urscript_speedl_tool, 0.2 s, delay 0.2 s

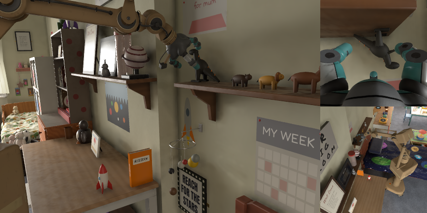R 119 1 1011, 64 60 48, -24 -44 87, 99, tips 0 -60 120, 52 30 120, -52 30 120. Camera 1391, -1 18 98, 100 4 0

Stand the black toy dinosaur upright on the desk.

speedl(in_tool([-0.005, 0.000, 0.102, 0.00, 0.00, 0.00]), a=5)
rq_move(64)
set_thumb([0.000, 0.000, 0.000])
set_index([0.000, 0.000, 0.000])
set_middle([0.000, 0.000, 0.000])
